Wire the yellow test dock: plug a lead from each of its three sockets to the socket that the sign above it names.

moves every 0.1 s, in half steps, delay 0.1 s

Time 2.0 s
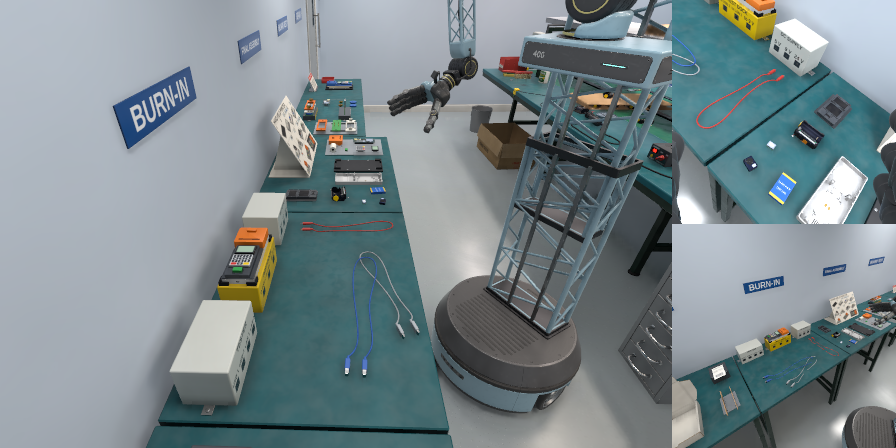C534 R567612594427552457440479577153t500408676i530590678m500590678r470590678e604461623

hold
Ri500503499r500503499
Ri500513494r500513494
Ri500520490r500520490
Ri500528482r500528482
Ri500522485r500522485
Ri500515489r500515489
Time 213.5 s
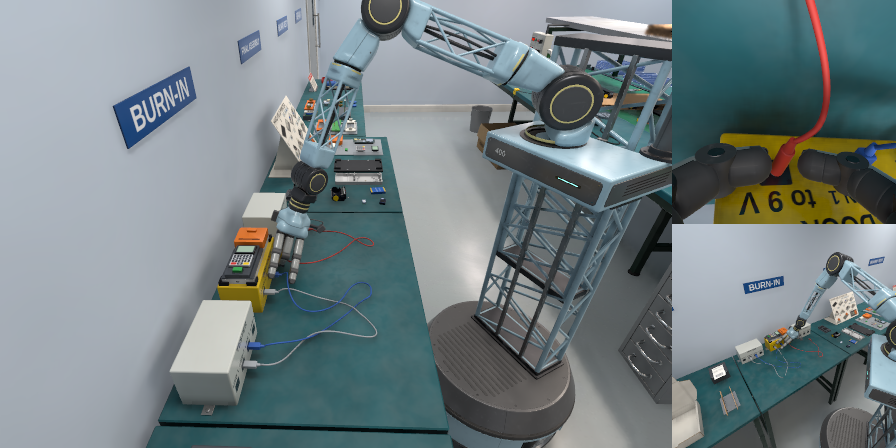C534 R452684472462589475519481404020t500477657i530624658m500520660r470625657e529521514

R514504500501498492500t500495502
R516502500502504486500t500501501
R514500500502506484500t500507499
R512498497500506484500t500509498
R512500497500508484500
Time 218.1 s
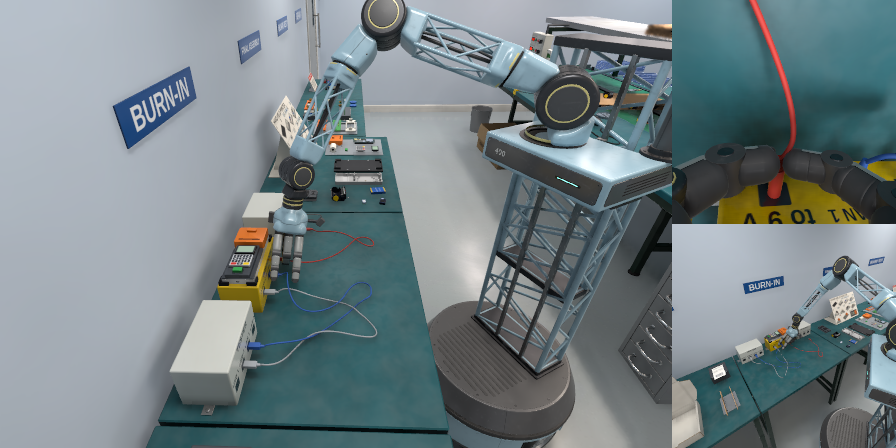C534 R457684472483596478512479403002t500485658i530604672m500509660r470603672e530528528

R496496500
R502496498r500501500
R502498498t500501499i500505496m500498498r500506497
Rt500498499i500515490m500504499r500515490
Rt500496500i500518488m500508500r500516489
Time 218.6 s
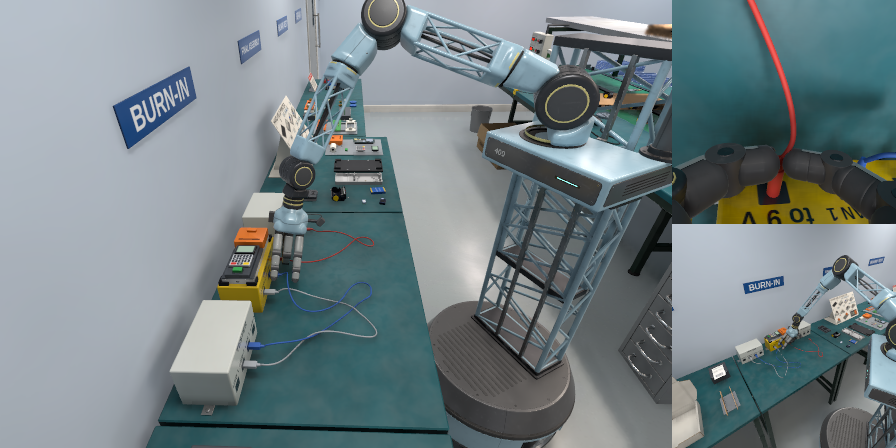C534 R457684472482596477512479403002t500485658i530604672m500509660r470605672e530527527

Rt500496500i500517488m500508500r500514489
Rt500496501m500507501r500510492
Rt500498500m500503500
hold
R502496502t500501500m500499500
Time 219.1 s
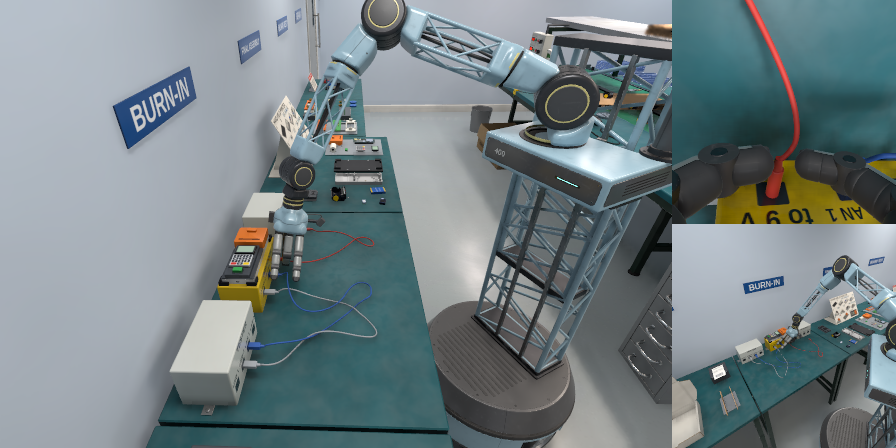C534 R457684472482596477512479403015t500480658i530623658m500518660r470622659e530527527

R514476504i500502498
R527456511
R530442534504502500500e533442524
R525444563506504499500e538446535
R518462591506504499500
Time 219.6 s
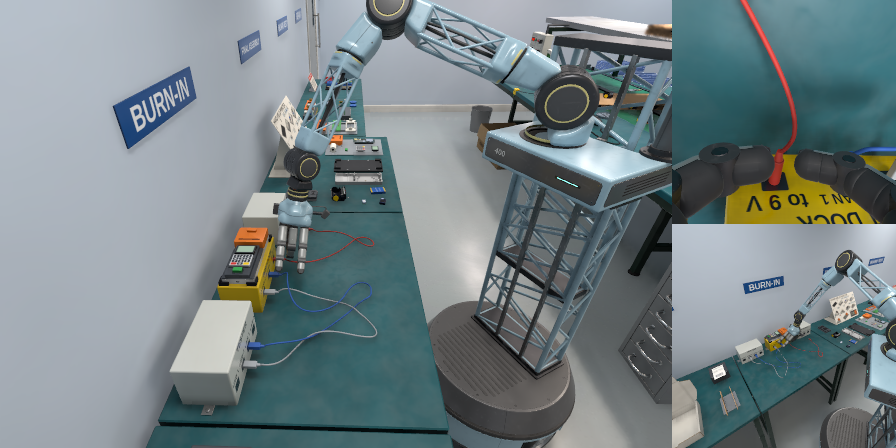C534 R461677475482596478511480403014t500481658i530623659m500518660r470625657e534520529

R518482605506504497500
R515496610508506497500
R515500610508506497500
R516502609508506499500
R516504605508506499500
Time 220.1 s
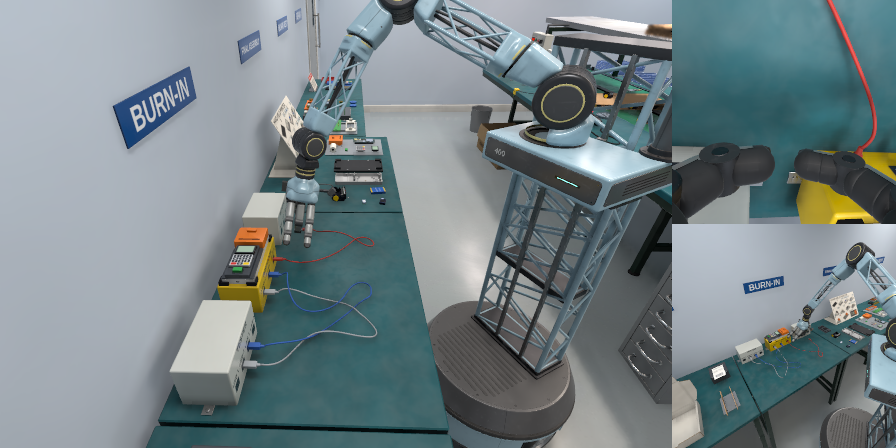C534 R465672500482597485507486401013t500481658i530623659m500518660r470625657e543513541

R515510594508504499500
R515514578
R513516562502502498500
R511514548
R505508525
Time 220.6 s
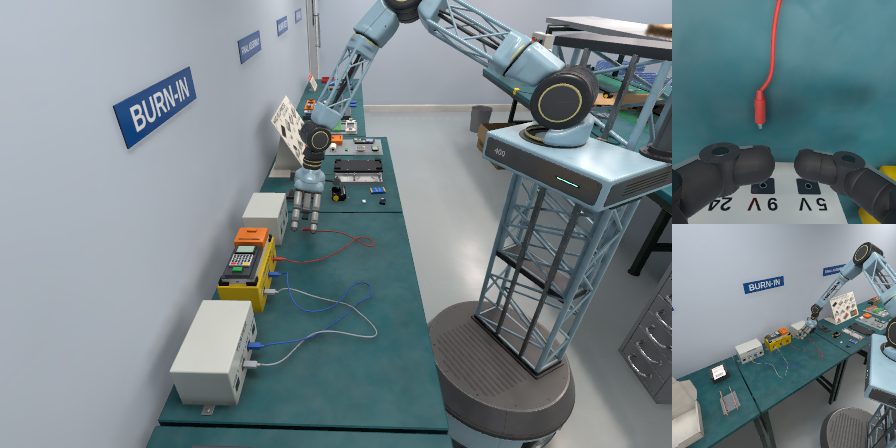C534 R469674523483598490504491400013t500481658i530623659m500518660r470625657e548514550

R501502508502500500500
hold
hold
R510524501
R520548502
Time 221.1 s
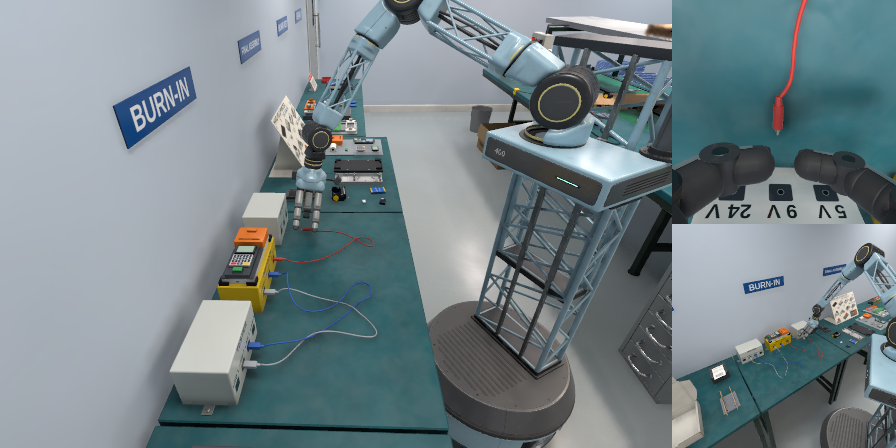C534 R470675526483598491503492400013t500481658i530623659m500518660r470625657e548514552

R524562501
R518554500
R512546499
R506536501
R502518500
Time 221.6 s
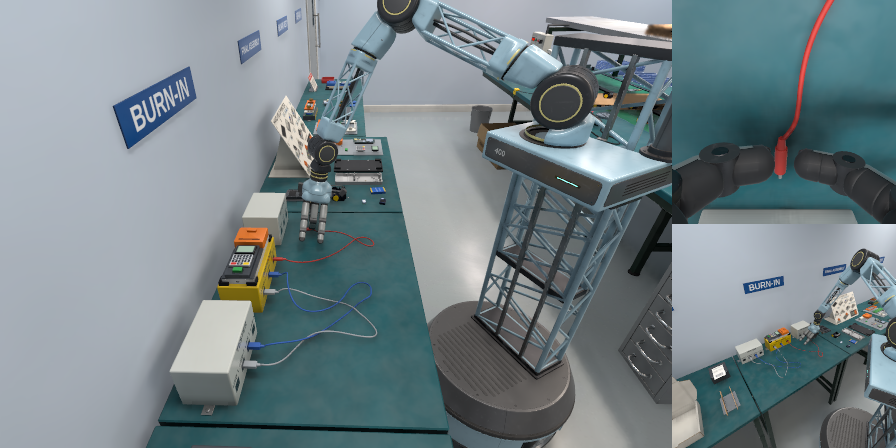C534 R474688526483598491503492400013t500481658i530623659m500518660r470625657e544521550

R502506500
hold
hold
hold
R498502500
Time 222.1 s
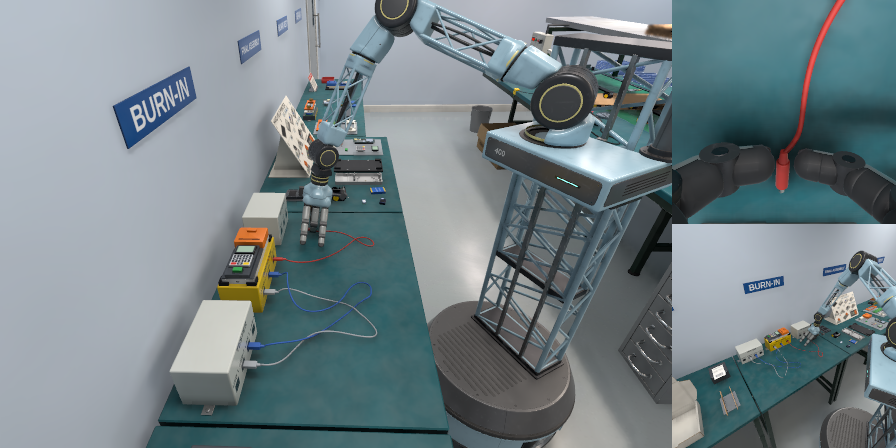C534 R475691527483598491503492400013t500481658i530623659m500518660r470625657e543523549

hold
R496506500
hold
R498506500
R498504500
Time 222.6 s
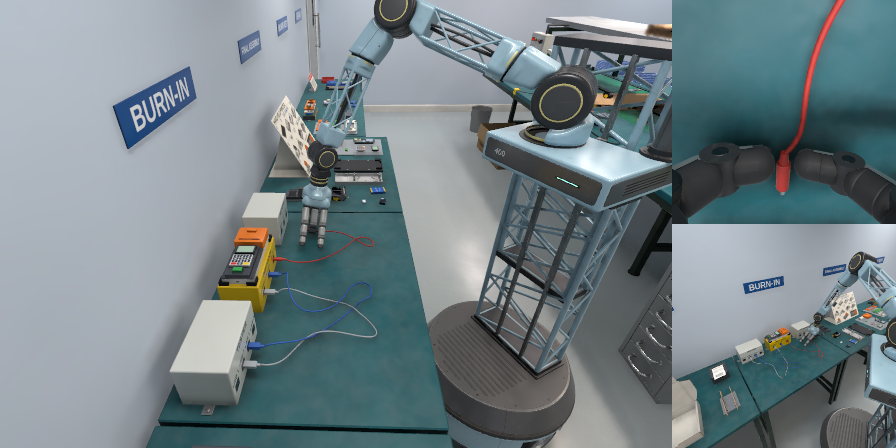C534 R474692526483598491503492400013t500481658i530623659m500518660r470625657e542524550

R498506500
R496504500
R498504500
R500500498
Rt500499501
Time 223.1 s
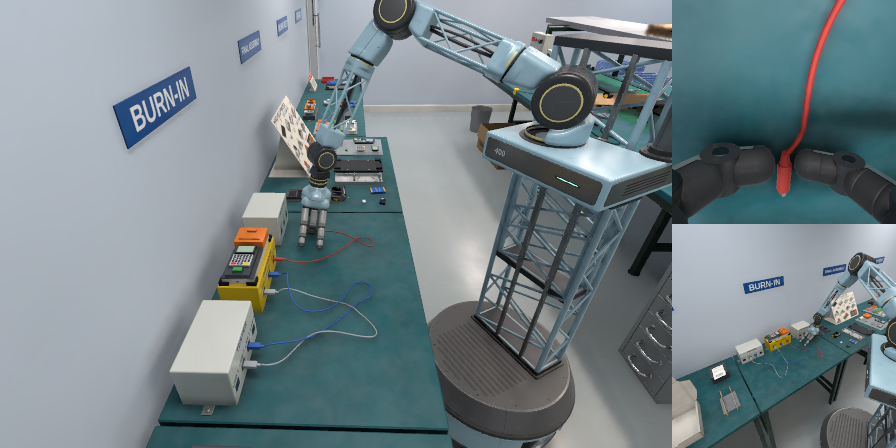C534 R473692527483598491503492400013t500481657i530623659m500518660r470625657e542525549

hold
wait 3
R504502500
R506504501t500501500i500502498m500498500
R506504501498500500500t500504500m500495500
Rm500495500
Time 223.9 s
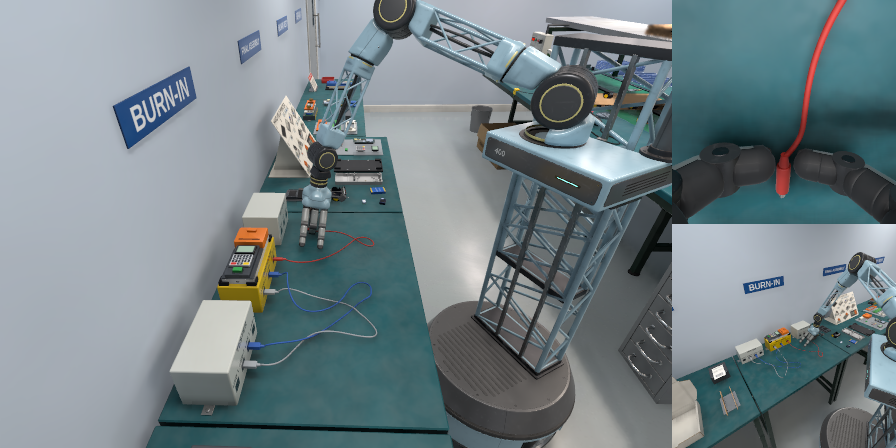C534 R474692526483598491504492400012t500482657i530622659m500517660r470625657e542524549

R502504500t500504501m500495500
Rt500503501m500495500
Rt500503501m500495500
Rt500503501m500495500
Rt500499500m500494499
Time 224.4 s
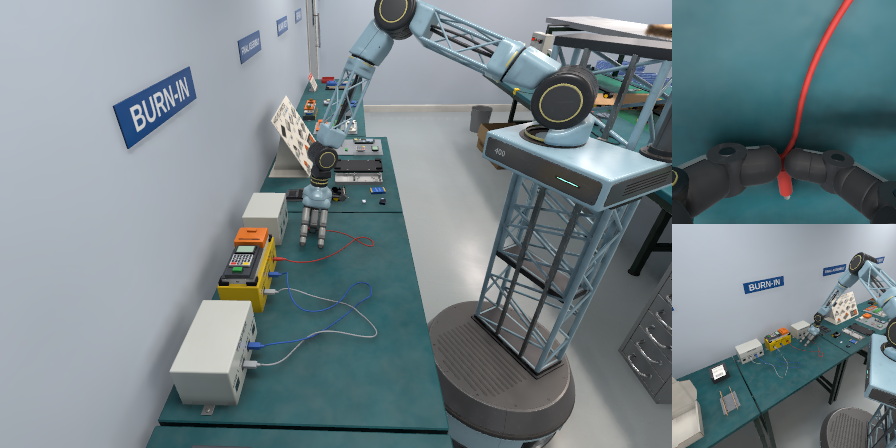C534 R474692527483598491503491400001t500486658i530622660m500510661r470625657e542525550

Rt500500499m500498499
Rt500502499i500501499m500495497r500498502
R500502498t500504498i500497502m500494496r500494505
R500496498t500504499i500495504r500492507
R500486498i500495504r500492507
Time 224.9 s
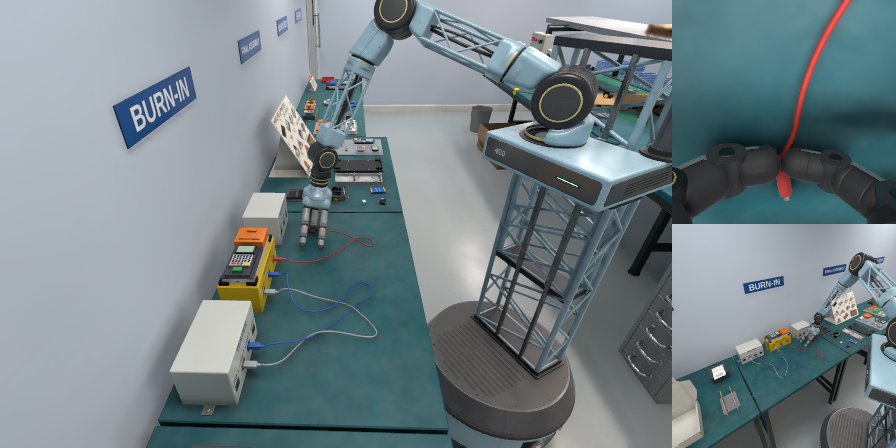C534 R474692527483598491503491400000t500485657i530618663m500509661r470621660e542525550

R500476500i500498502r500493506
R500470500t500503499i500499500m500495497
R500478500t500502500i500501499m500496498r500498501
Rr500501499
Rt500502499i500498501r500504497
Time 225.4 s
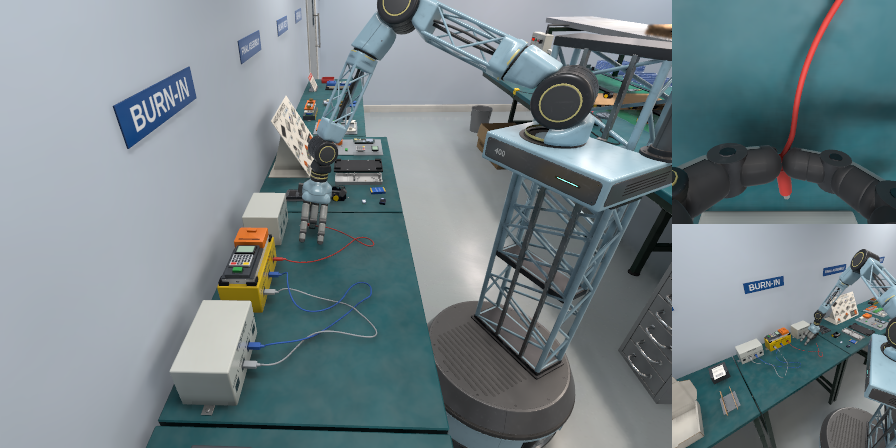C534 R474687526483598491503491400000t500486658i530613666m500509661r470611668e544521551

Ri500498501
R498498500
R494484497501502506500i500499501
R491474495501504510500
R479480492500506514500r500502498
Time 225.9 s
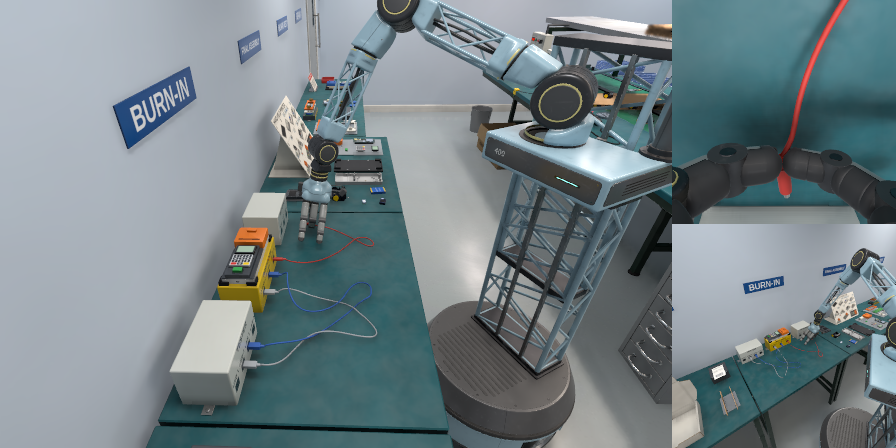C534 R473686526481598491503491400000t500486658i530611667m500509661r470615666e544520550

R468496494501508512500
R466504498501504508500i500501499
R474502501500502504500t500502499i500500499m500495497r500503498
R486500502m500496497
Ri500499501
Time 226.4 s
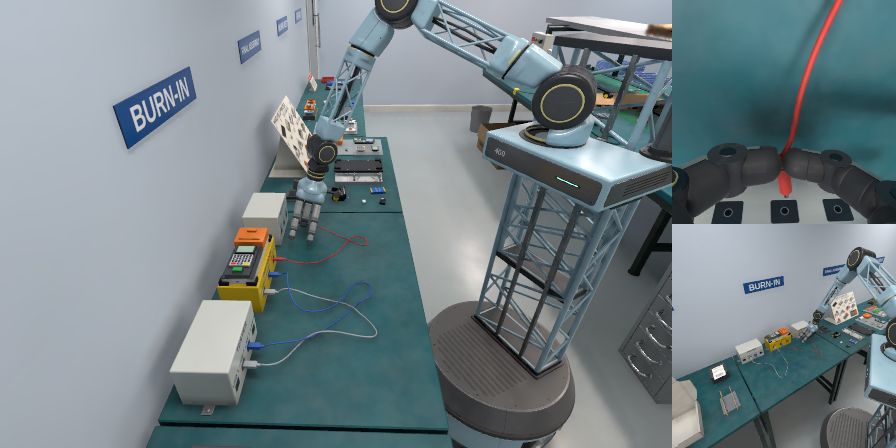C534 R467684526473596492499491400000t500486658i530610668m500509661r470613667e542517544

hold
Ri500499501
Rr500501499
Ri500500499
R500500500500500502500i500501499
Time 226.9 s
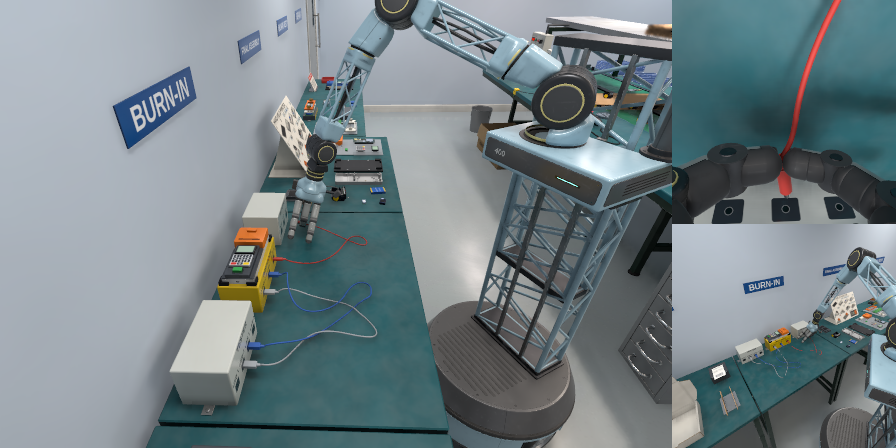C534 R466685526473596492499491400000t500486658i530609669m500509661r470615665e542518544

R498506500499500512500
R496512500498500520500
R494514497497500526500
R494510499499500526500i500499501m500495497
R496506500500500518500t500503499i500497502m500494497r500502498
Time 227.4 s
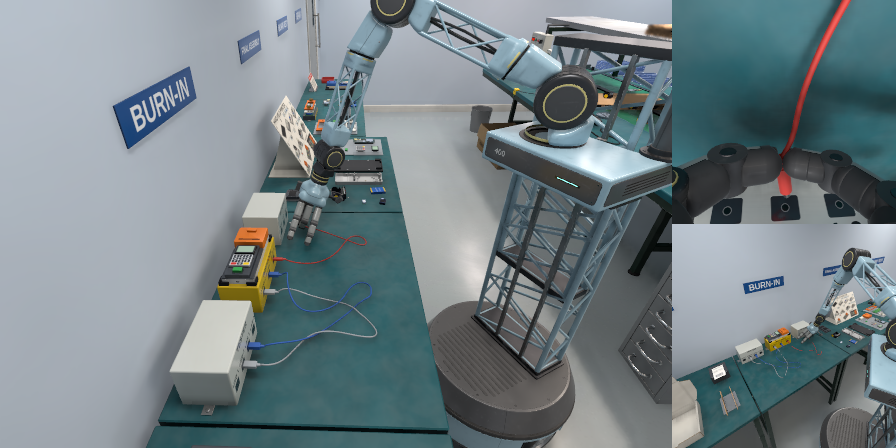C534 R465687525460591490501489401000t500486658i530610668m500509661r470613667e538517536

Ri500495503r500501499
Ri500494503r500501500
Rt500502499i500498501m500496497r500503498
Ri500502499r500505496
Ri500504498
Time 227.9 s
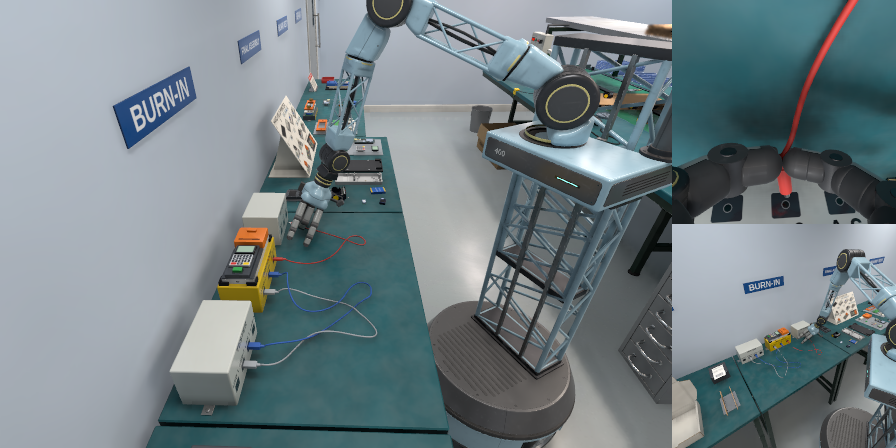C534 R464687525455589490501489401000t500486658i530605671m500509661r470613667e535517528

R498498502500500502500m500495497r500502498
R496498500i500502499
R492500499500500502500i500502499
R490500499
R490500501
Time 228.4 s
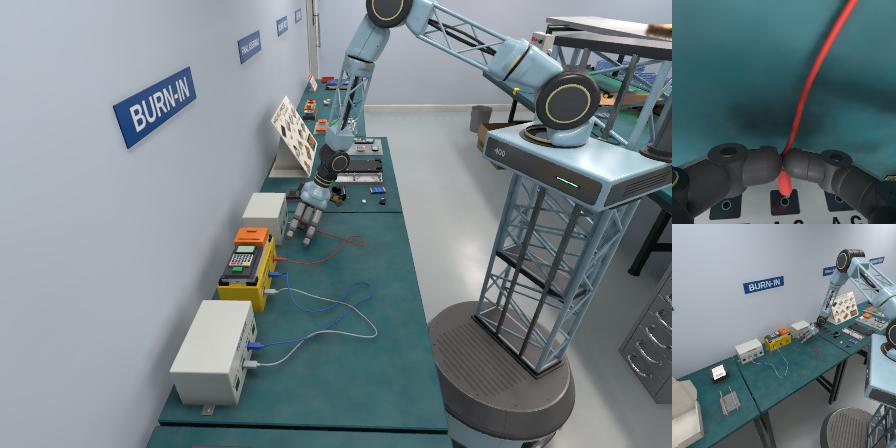C534 R463687525454588490501489401000t500486658i530610668m500509661r470611668e535517528

R490500501
R492500501
R492500499
R494500499
R494500499
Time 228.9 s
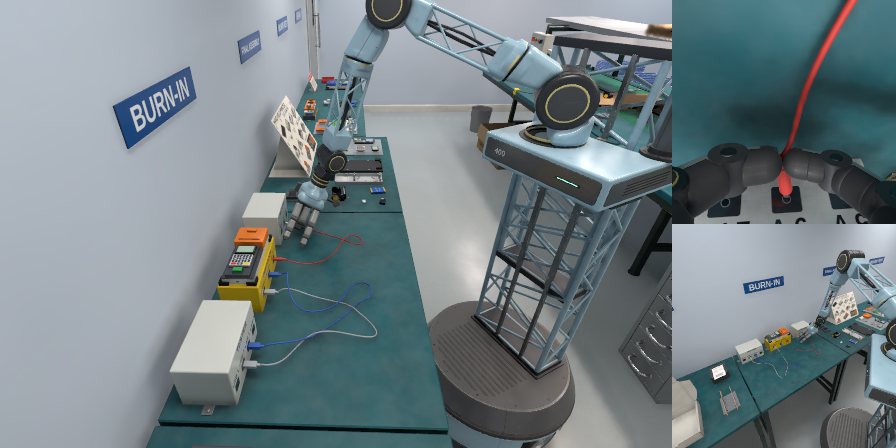C534 R461687525454588490501489401000t500486658i530610668m500509661r470611668e535518529

R494500499
R494500499
hold
R496502500
R494502499
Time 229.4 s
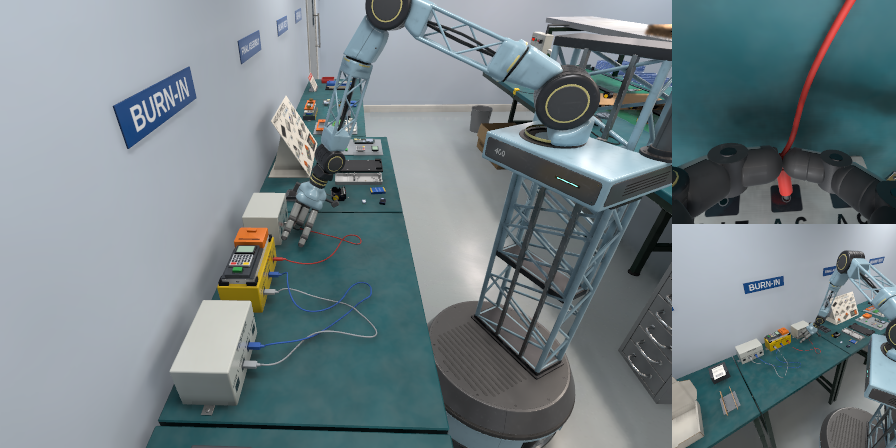C534 R460687525454588490501489401000t500486658i530610668m500509661r470611668e534519529

Ri500499500
R494498499i500498501m500494497r500504497
R494498501t500503499i500496502r500503498
R500500500i500493504m500493496r500501499
Rt500504498i500492505r500499500
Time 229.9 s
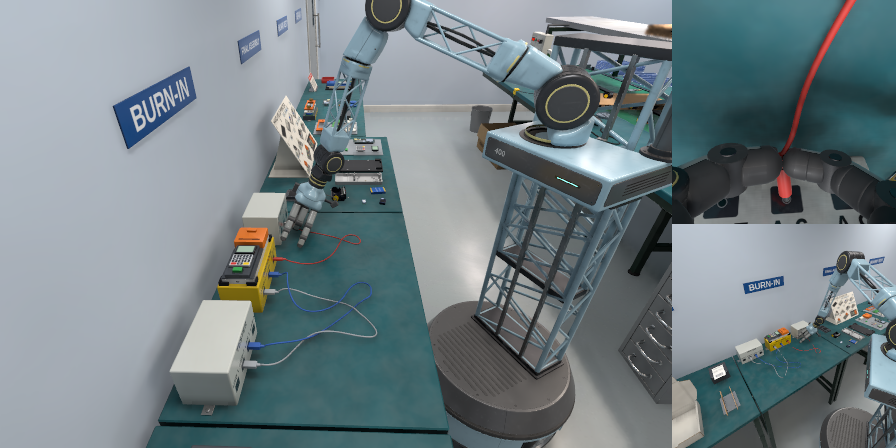C534 R459688525454588490501489401000t500486658i530608669m500509661r470612668e534519530

Ri500492505r500497502
R500498500i500492504r500494504
Ri500495502r500492505
Ri500497501r500495503
Ri500498501r500497502
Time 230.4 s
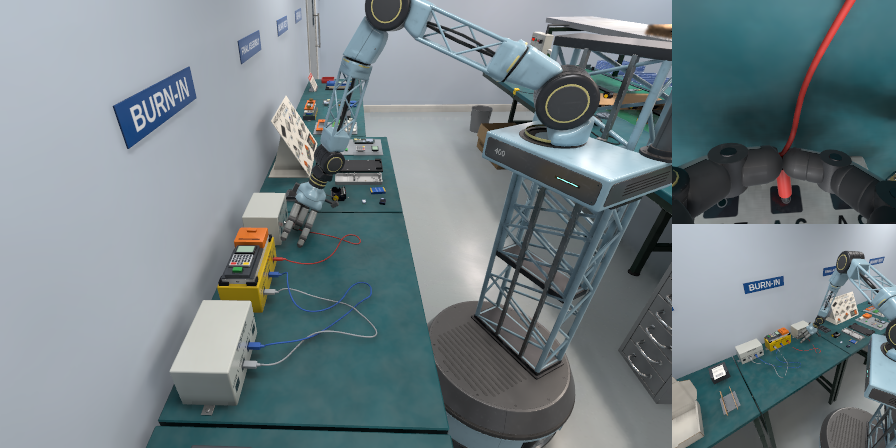C534 R459688525454588490501489401000t500486658i530596675m500509661r470605672e534519529

R500496500r500497501
R500494498500498500500
R500492496
R500492496r500496502
R498492496500498502500r500495502
R498490496500496502500
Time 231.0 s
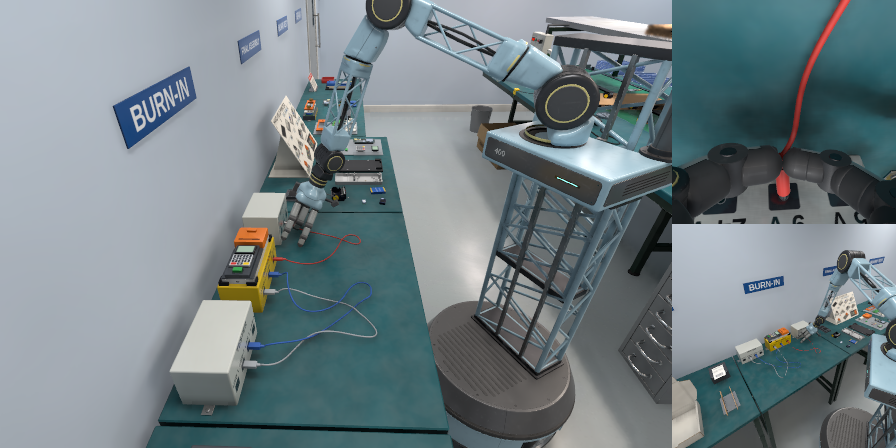C534 R460687525454588489502489401000t500486658i530595676m500509661r470601674e535518530

R498490498
R496488498500498500500m500493496r500498501
R494490495500498500500
R494488495
hold
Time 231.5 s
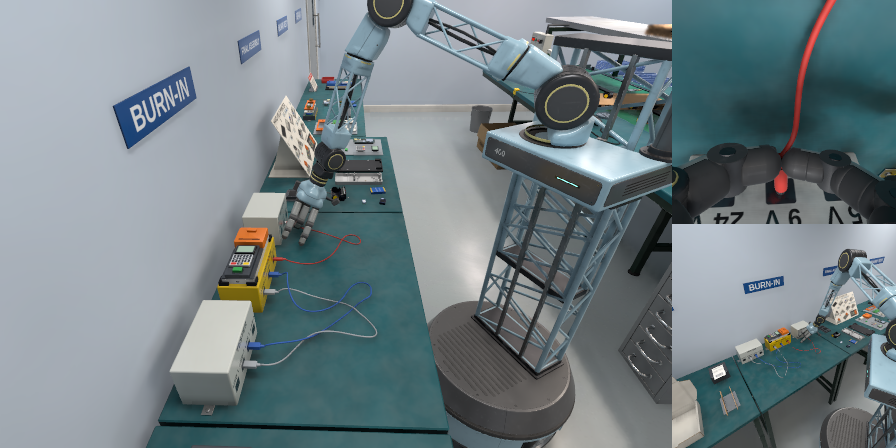C534 R460686524455588489504489401000t500486659i530595676m500509661r470595676e536517531

R493494495500498502500
hold
hold
R493492495
R493490495
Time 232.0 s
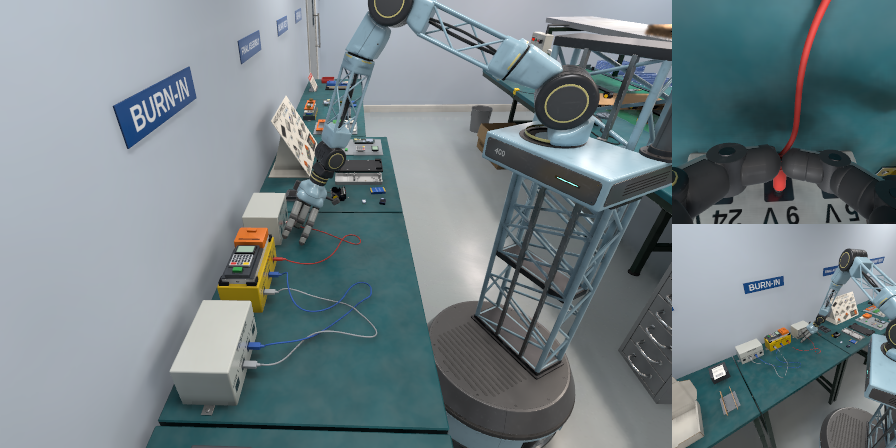C534 R461685524455588488504489401000t500485659i530595676m500508661r470595676e536517532

R493488495
R491490495
R491492495
hold
hold
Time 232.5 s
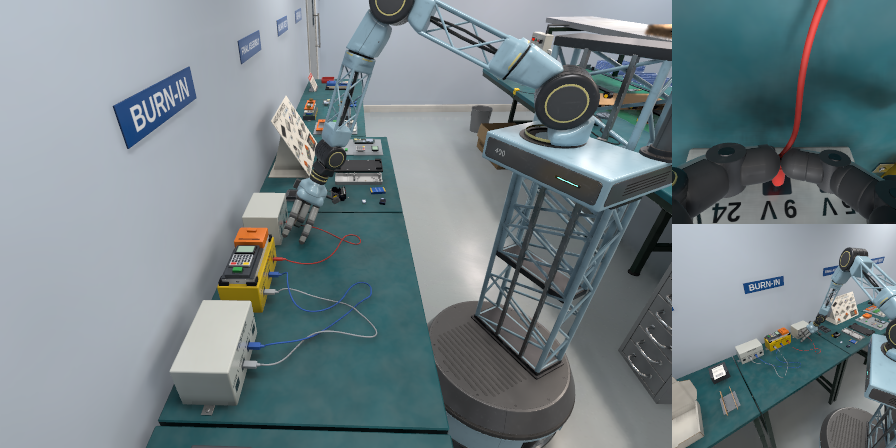C534 R461683524454588488504489401000t500485659i530595676m500508661r470595676e537515531

hold
hold
R492500497
R490502497
R488502497
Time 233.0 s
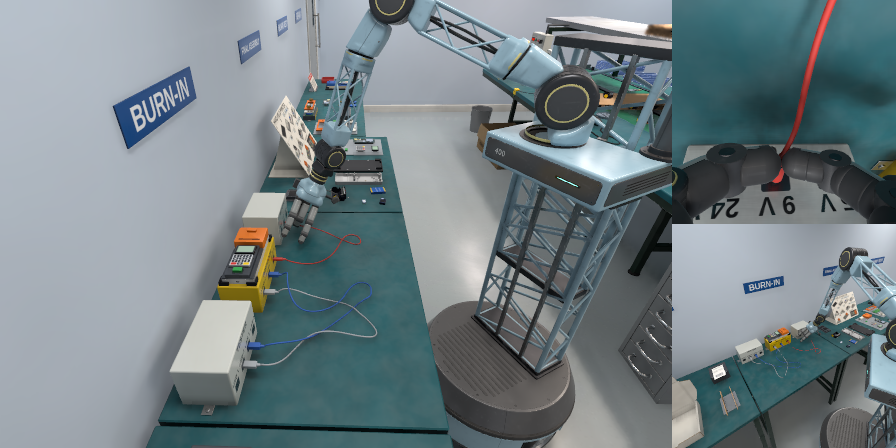C534 R460683524454588488504489401000t500486658i530595676m500509661r470595676e537515531

R486502498i500504498m500494496r500504498
R486500498t500504499i500506497r500506497
R486500498
Ri500505497r500505497
R486500496
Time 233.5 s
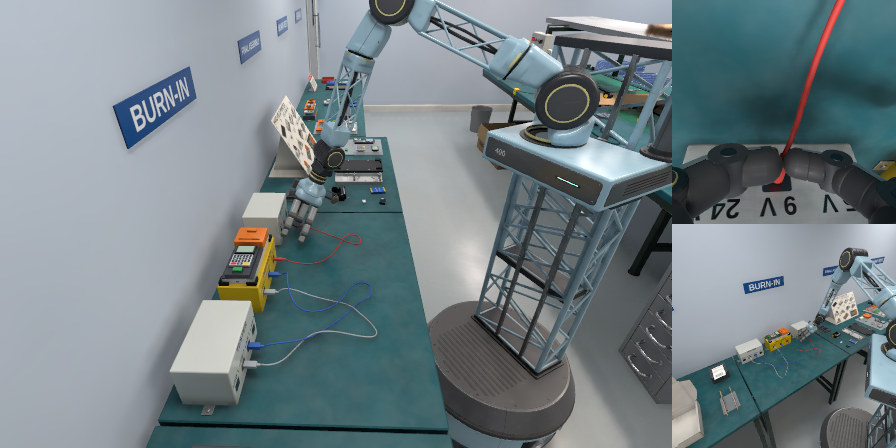C534 R459683524454588488504489401000t500487657i530600674m500510661r470600674e537516532

hold
hold
R498500498
R502500496m500493496r500501500
Rt500500499i500506497m500497497r500506497
Rt500495500i500513492m500505499r500513492
